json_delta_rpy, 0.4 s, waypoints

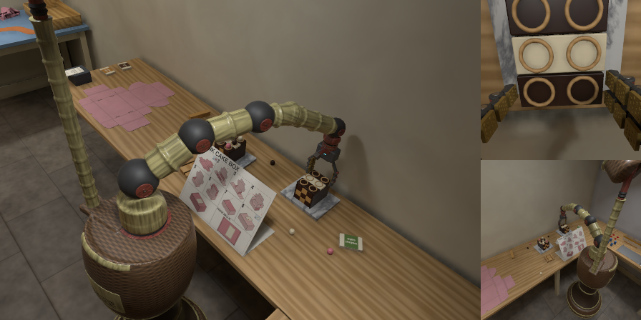R 748 -387 113, -1 0 -100, 24 97 0, 109. Base. Camera -502 -670 1222, 66 38 -65, 54 -84 7

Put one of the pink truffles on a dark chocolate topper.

{"arm": {"position": {"x": -5.6, "y": -3.5, "z": 16.1}}, "base": {"forward": -0.1, "left": 0.0, "turn_left": 0.0}}
